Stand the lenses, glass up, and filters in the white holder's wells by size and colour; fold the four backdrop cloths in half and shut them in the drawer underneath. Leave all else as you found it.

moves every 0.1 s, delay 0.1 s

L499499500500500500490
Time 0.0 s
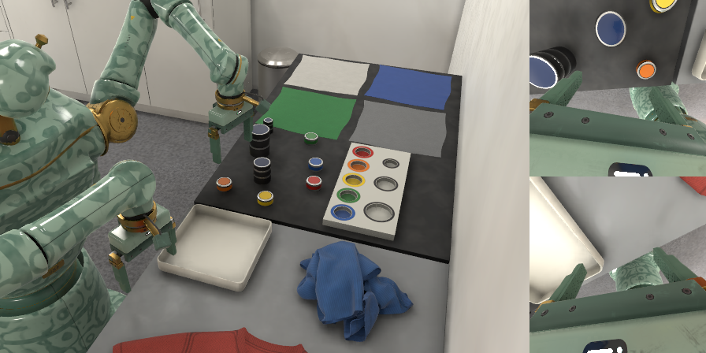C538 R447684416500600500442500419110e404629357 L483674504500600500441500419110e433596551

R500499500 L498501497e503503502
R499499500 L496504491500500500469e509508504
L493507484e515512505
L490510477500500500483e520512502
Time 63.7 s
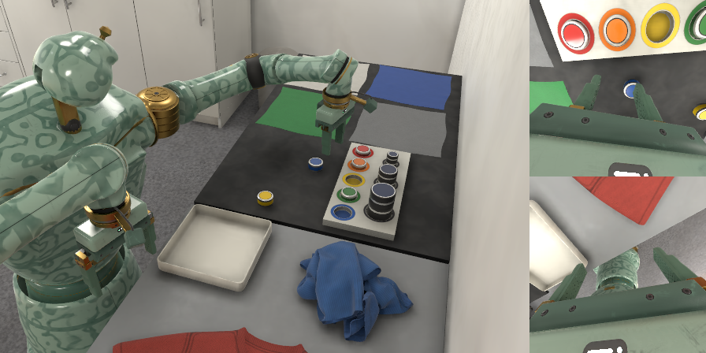C538 R444662395500600500441500419110e394618344 L544679516501600500442501419058e495648562

L476511492
L486516495
L494519498
L498517500
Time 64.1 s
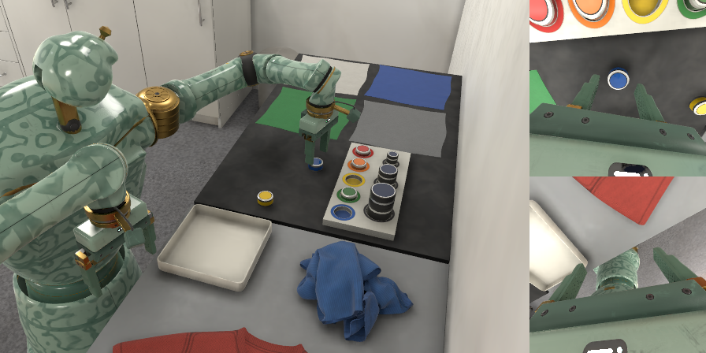C538 R444662395500600500441500419110e394618344 L536685512500600500442500419058e491648566

L499512501
L500506501
hold
hold
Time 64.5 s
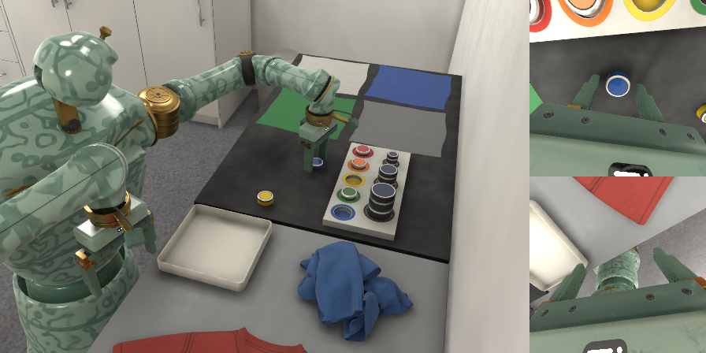C538 R444662395500600500441500419110e394618344 L536690513500600500442500419058e490648567

hold
L499499500500500499497
hold
L500499500500500500497
hold
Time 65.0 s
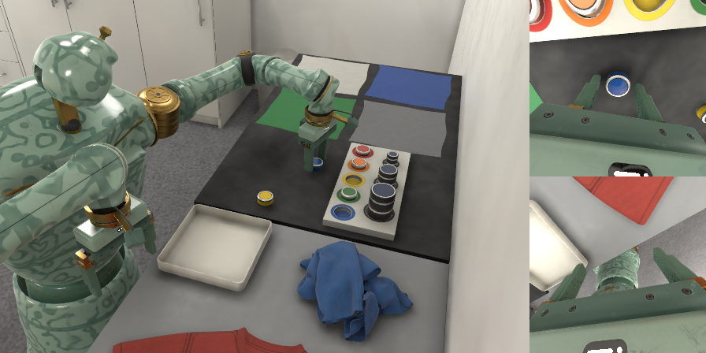C538 R444662395500600500441500419110e394618344 L536690513500600500442500419053e490648567

L499500500500500500497
hold
L499499500500500500497
L500499500
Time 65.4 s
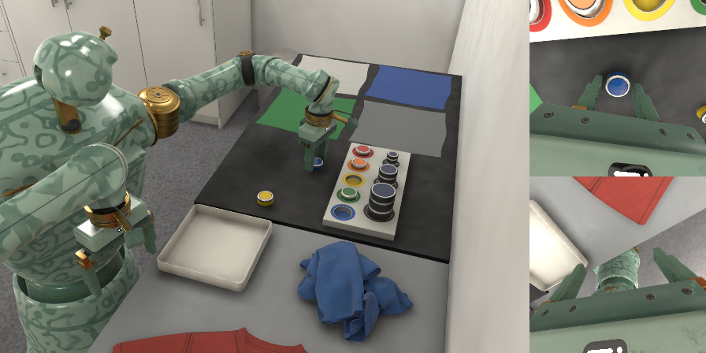C538 R444662395500600500441500419110e394618344 L536690512500600500442500419047e490648567

L500499500500500500497
hold
L499499501500500500497
hold
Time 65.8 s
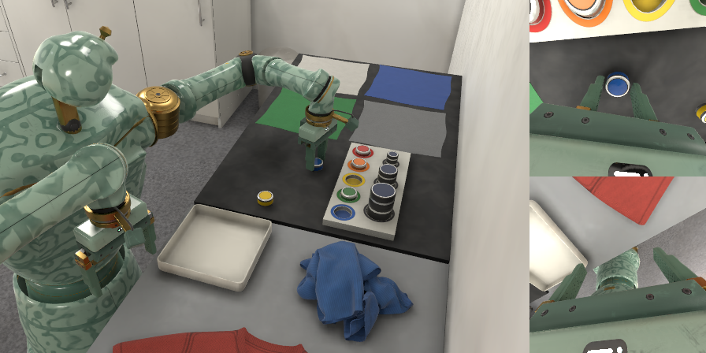C538 R444662395500600500441500419110e394618344 L536689512500600500442500419041e490648567

L500500500500500500497
L500500500
L500500500500500500497
hold
L499499500500500500497
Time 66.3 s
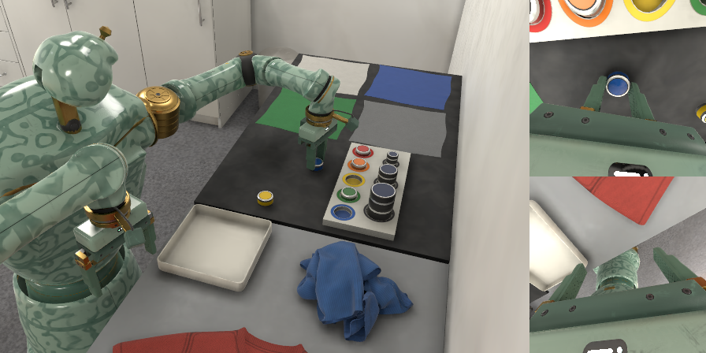C538 R444662395500600500441500419110e394618344 L536690512500600500442500419037e490648567

hold
L500499500500500500497
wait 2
L499492501
L499484500
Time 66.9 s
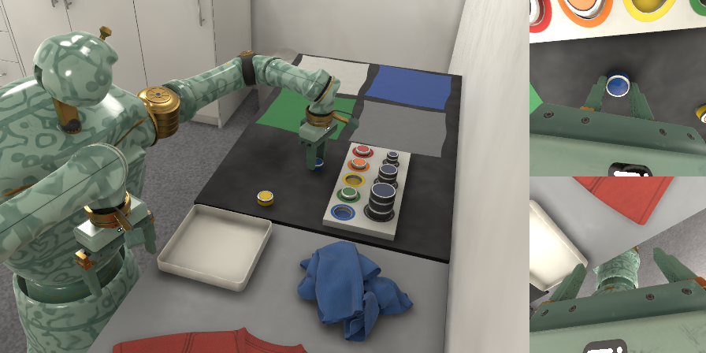C538 R444662395500600500441500419110e394618344 L536689512500600500442500419037e490648567

L500478497
L502477492
L505483480
L508491468500500500497
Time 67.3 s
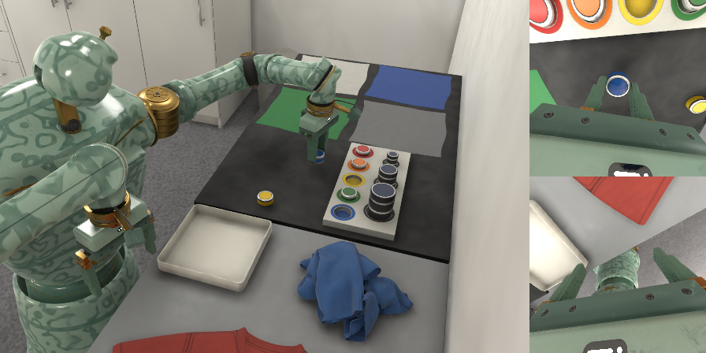C538 R444662395500600500441500419110e394618344 L536681511500600500442500419037e493648564

L509497461
L509499460
L509499460500500499500
L510499459
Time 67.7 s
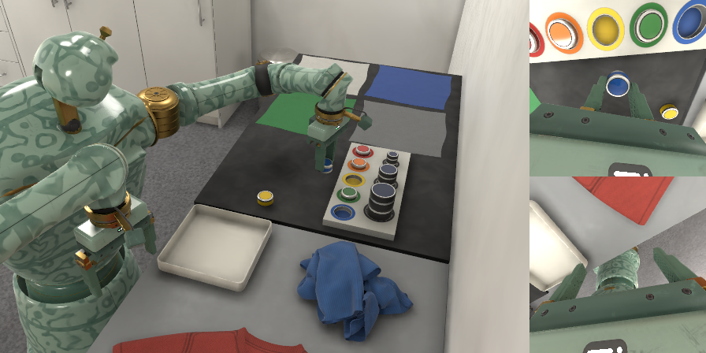C538 R444662395500600500441500419110e394618344 L541679493499600500442500419037e506649548

L510499459e517495466
L509499460
L509499462
L509500465
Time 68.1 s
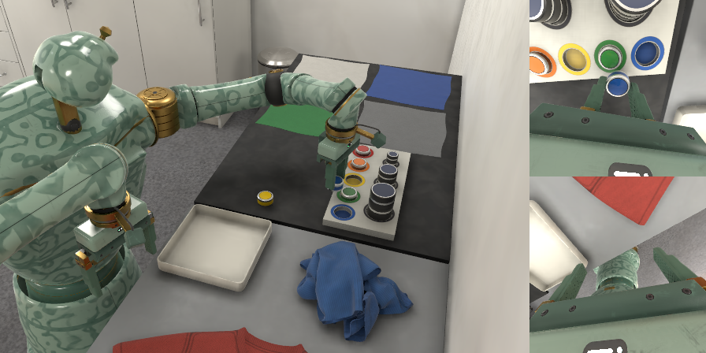C538 R444662395500600500441500419110e394618344 L545679475499600500442500419037e513648532

L507503473
L504506482
L502509492
L500510498
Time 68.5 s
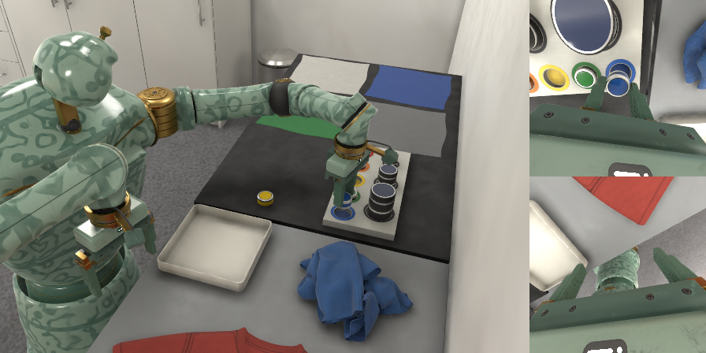C538 R444662395500600500441500419110e394618344 L548680465499600500442500419037e515648524

L499506500
hold
hold
L499501501
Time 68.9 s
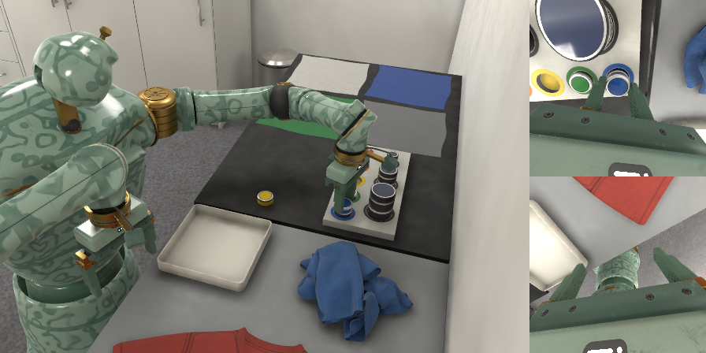C538 R444662395500600500441500419110e394618344 L548683464500600500442500419037e515650524

L499503501
L499503500
L499502500
L500502501
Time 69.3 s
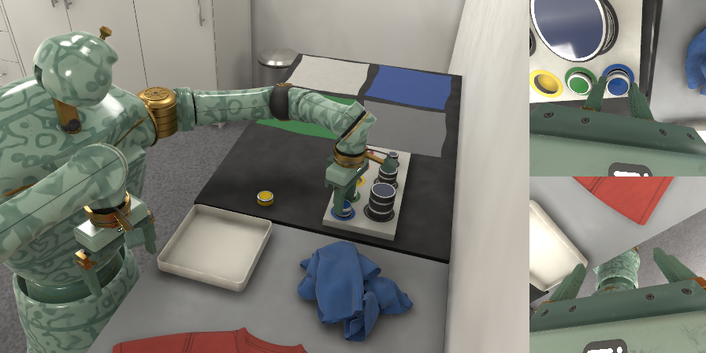C538 R444662395500600500441500419110e394618344 L548685464500600500442500419037e515651525

L500503501
L499504500
L499505500
L500504501
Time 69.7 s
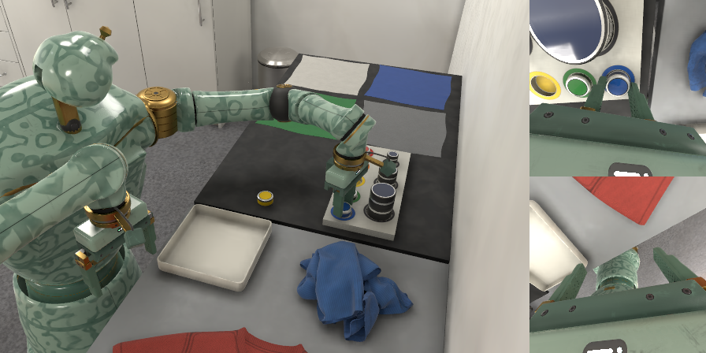C538 R444662395500600500441500419110e394618344 L548687464500600500442500419037e514652525

L500502501
hold
hold
L499499500500500500511
hold
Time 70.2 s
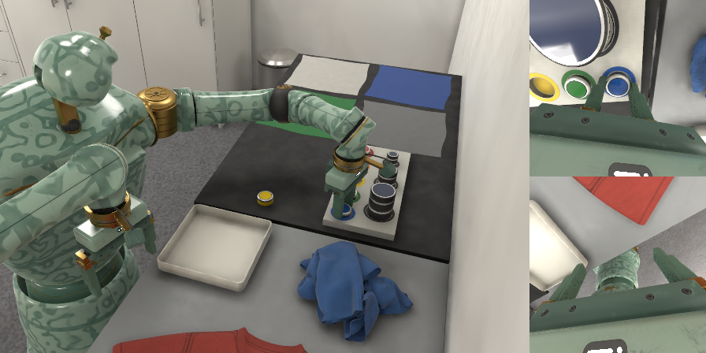C538 R444662395500600500441500419110e394618344 L548688464500600500442500419037e514653525

hold
hold
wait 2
L500492500
L499485501
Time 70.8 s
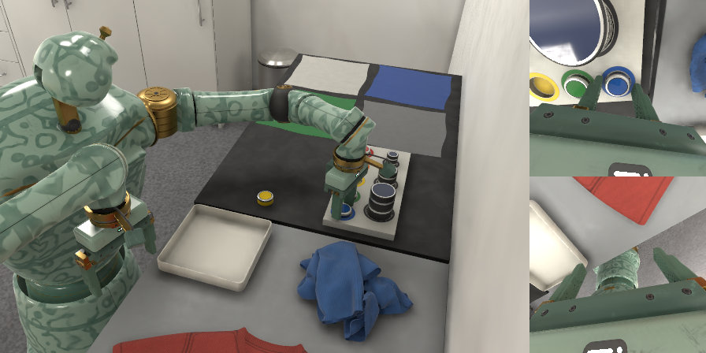C538 R444662395500600500441500419110e394618344 L548686464500600500442500419048e515652525

L493481502
L486481504500500500503
L475488508
L465496511
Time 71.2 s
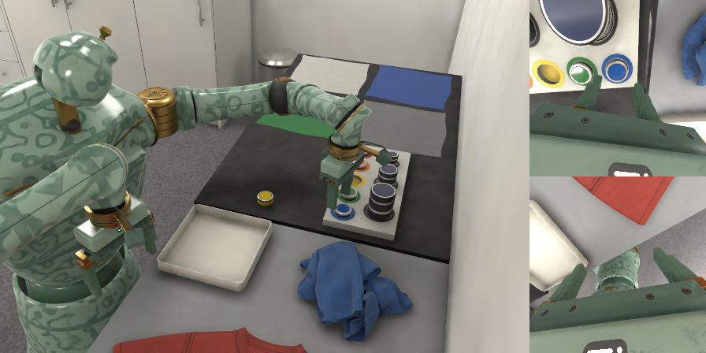C538 R444662395500600500441500419110e394618344 L544680465500600500442500419051e514648526

L460499513
L458499513500500501504e492500522
L458500513
L458500513
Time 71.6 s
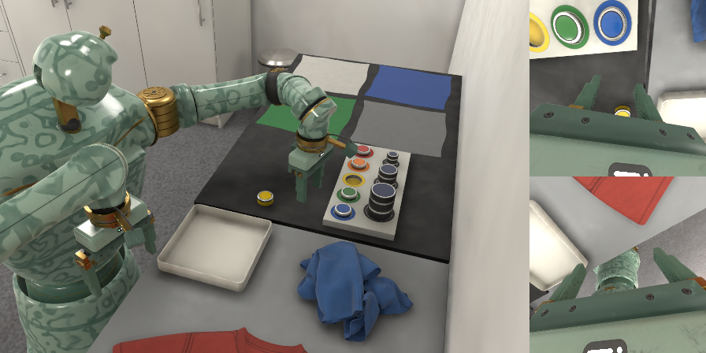C538 R444662395500600500441500419110e394617344 L524679471501600500442500419055e510646539

L458500513
L460500512500500501503
L466504510
L473509508
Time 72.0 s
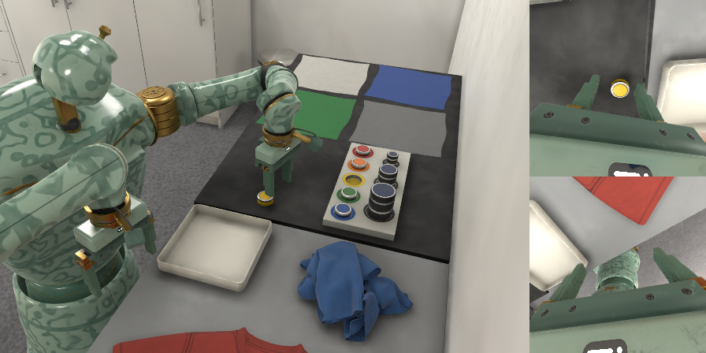C538 R444662395500600500441500419110e394618344 L508680476501600499442500419058e506645546

L484516505
L493519502
L498517501
L499512500
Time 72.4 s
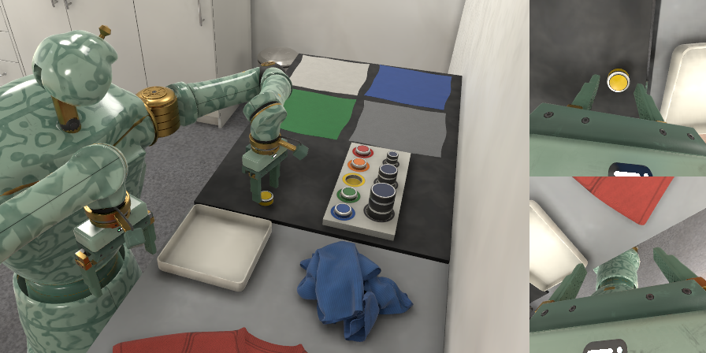C538 R444662395500600500441500419110e394618344 L504687477500600500442500419058e505647548

L499506500
hold
hold
L500499501500500500497
hold
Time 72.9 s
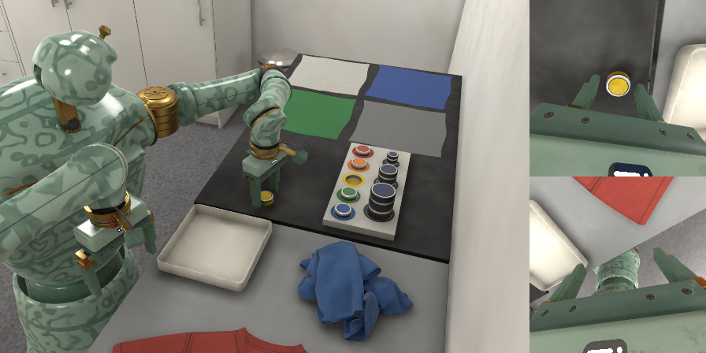C538 R444662395500600500441500419110e394618344 L504689478500600500442500419058e505649548

L499500500
L499500500500500500497
hold
L500499500500500500497
